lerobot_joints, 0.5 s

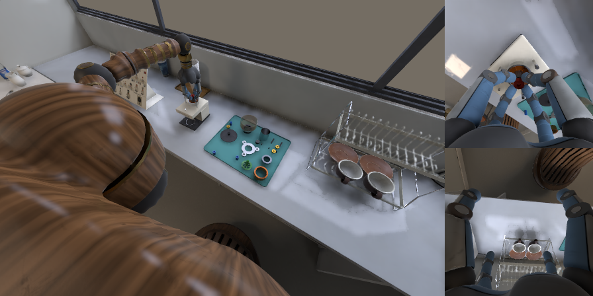R joints 102 97 -63 135 115 -104 -15, 365 -468 1303, 0 0 -100, 61 79 0, 195, tips 0 -110 179, 109 0 179, 0 109 179, -109 0 179. L joints 76 87 -91 81 87 -88 -168, 650 666 1076, 0 0 -100, 99 11 0, 23, tips 0 21 179, 22 -1 178, -1 -22 178, -22 0 179. Torso joints 422. Base. Camera 94 42 1656, 47 33 -82, 57 -82 0
{"right_j1.pos": 102.2, "right_j2.pos": 96.9, "right_j3.pos": -62.9, "right_j4.pos": 135.0, "right_j5.pos": 114.6, "right_j6.pos": -103.6, "right_j7.pos": -15.2, "right_grip.pos": 100, "right_thumb_x.pos": 0.0, "right_thumb_y.pos": -109.6, "right_thumb_z.pos": 178.9, "right_index_x.pos": 109.4, "right_index_y.pos": 0.0, "right_index_z.pos": 179.0, "right_middle_x.pos": 0.0, "right_middle_y.pos": 109.4, "right_middle_z.pos": 179.0, "right_ring_x.pos": -109.4, "right_ring_y.pos": 0.0, "right_ring_z.pos": 179.0, "left_j1.pos": 75.5, "left_j2.pos": 87.0, "left_j3.pos": -91.4, "left_j4.pos": 80.8, "left_j5.pos": 87.2, "left_j6.pos": -87.9, "left_j7.pos": -168.3, "left_grip.pos": 12, "left_thumb_x.pos": 0.0, "left_thumb_y.pos": 21.2, "left_thumb_z.pos": 178.9, "left_index_x.pos": 21.6, "left_index_y.pos": -0.6, "left_index_z.pos": 178.3, "left_middle_x.pos": -0.9, "left_middle_y.pos": -21.8, "left_middle_z.pos": 177.8, "left_ring_x.pos": -21.6, "left_ring_y.pos": 0.1, "left_ring_z.pos": 179.0, "t1.pos": 422.4, "forward.pos": 0.0, "left.pos": 0.0, "turn_left.pos": 0.0}

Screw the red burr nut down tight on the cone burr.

{"right_j1.pos": 102.1, "right_j2.pos": 97.5, "right_j3.pos": -62.0, "right_j4.pos": 134.4, "right_j5.pos": 115.5, "right_j6.pos": -103.9, "right_j7.pos": -15.3, "right_grip.pos": 100, "right_thumb_x.pos": 0.0, "right_thumb_y.pos": -109.6, "right_thumb_z.pos": 178.9, "right_index_x.pos": 109.4, "right_index_y.pos": 0.0, "right_index_z.pos": 179.0, "right_middle_x.pos": 0.0, "right_middle_y.pos": 109.4, "right_middle_z.pos": 179.0, "right_ring_x.pos": -109.4, "right_ring_y.pos": 0.0, "right_ring_z.pos": 179.0, "left_j1.pos": 75.4, "left_j2.pos": 88.2, "left_j3.pos": -91.9, "left_j4.pos": 80.6, "left_j5.pos": 88.5, "left_j6.pos": -87.8, "left_j7.pos": -158.2, "left_grip.pos": 17, "left_thumb_x.pos": 0.0, "left_thumb_y.pos": 25.8, "left_thumb_z.pos": 178.9, "left_index_x.pos": 25.6, "left_index_y.pos": -0.6, "left_index_z.pos": 178.9, "left_middle_x.pos": -0.3, "left_middle_y.pos": -26.3, "left_middle_z.pos": 178.3, "left_ring_x.pos": -26.4, "left_ring_y.pos": 0.1, "left_ring_z.pos": 179.2, "t1.pos": 414.3, "forward.pos": -0.1, "left.pos": 0.0, "turn_left.pos": 0.0}
